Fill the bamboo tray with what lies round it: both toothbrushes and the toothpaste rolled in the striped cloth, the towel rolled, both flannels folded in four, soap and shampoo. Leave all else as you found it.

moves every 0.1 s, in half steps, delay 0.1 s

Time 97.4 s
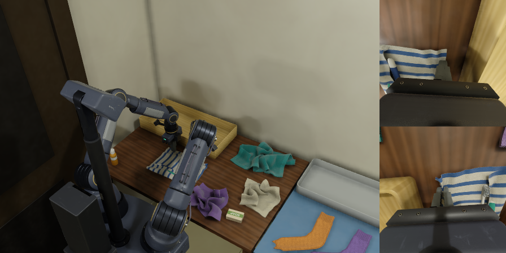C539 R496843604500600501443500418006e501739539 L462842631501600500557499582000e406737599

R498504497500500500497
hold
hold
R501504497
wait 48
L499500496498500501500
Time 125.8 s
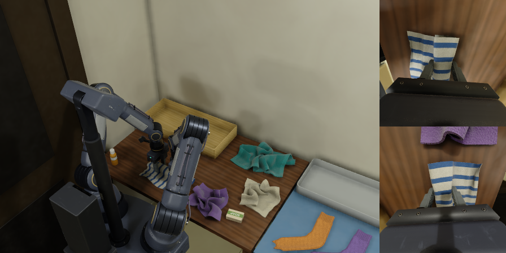C539 R473839578500600500443500418044e493724528 L447838596500600500557500582044e396721587

R503472501498500501500 L501472502
R503474501 L501474502
R504476502 L502476503
R505478507 L503478505
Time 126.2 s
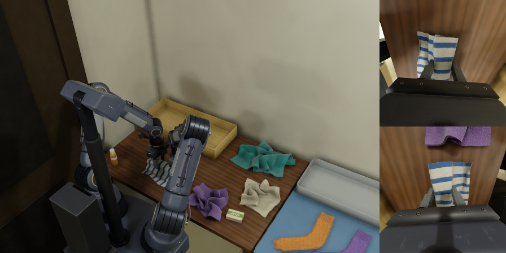C539 R473833579499600500443499418044e494722525 L447833597500600500557500582044e393719585

R508478509 L507478510
R511478512 L509478513
R513476515 L511476516
R514476520 L514476520
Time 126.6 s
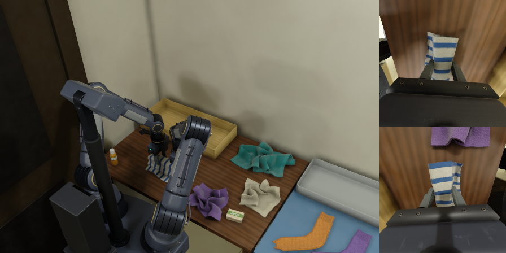C539 R475829581499600500443499418044e495721523 L449829599500600500557500582044e391718584

R516478520 L515478521
R516480520 L515480521
R514482520502500499497 L514480520500500500497
R513482518 L514482517
